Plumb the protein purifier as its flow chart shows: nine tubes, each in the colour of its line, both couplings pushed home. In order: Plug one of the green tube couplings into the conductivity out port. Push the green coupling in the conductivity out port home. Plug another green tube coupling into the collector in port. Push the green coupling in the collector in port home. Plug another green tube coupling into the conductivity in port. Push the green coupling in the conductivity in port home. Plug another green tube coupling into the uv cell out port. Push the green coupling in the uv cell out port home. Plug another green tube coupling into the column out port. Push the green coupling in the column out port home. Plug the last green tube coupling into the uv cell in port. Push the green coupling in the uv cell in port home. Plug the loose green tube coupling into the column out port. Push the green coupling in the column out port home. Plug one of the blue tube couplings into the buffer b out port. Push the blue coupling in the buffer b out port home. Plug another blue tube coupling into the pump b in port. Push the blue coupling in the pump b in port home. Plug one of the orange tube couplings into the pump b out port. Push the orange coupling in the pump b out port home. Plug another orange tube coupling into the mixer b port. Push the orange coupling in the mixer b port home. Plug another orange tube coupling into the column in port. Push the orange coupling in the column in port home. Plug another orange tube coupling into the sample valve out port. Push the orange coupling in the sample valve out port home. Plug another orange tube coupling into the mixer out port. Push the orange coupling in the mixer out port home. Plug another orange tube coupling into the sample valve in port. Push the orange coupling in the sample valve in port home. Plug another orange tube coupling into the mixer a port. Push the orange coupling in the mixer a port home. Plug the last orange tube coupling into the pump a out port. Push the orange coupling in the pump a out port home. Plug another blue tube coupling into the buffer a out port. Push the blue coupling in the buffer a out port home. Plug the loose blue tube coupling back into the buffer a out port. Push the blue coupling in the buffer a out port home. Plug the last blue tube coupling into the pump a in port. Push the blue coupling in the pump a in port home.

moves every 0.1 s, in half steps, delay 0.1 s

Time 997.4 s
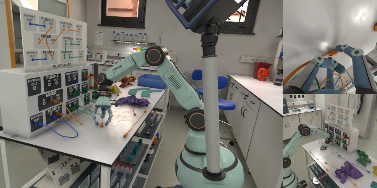C515 R455612491504590456506455411038t500528602i523513646m477514646e522514490

Ri482490494m518490494
Ri482489493m518489493
Ri482489490m518489490
Ri481490488m519490488
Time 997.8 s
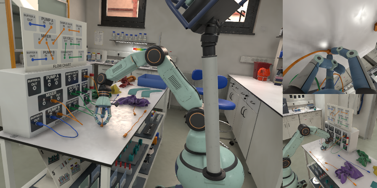C515 R455612491504590456506455411019t500528603i511505643m489505644e522514490

Ri481492488m519492488
Ri481495488m519495488
hold
hold
Rt500500499
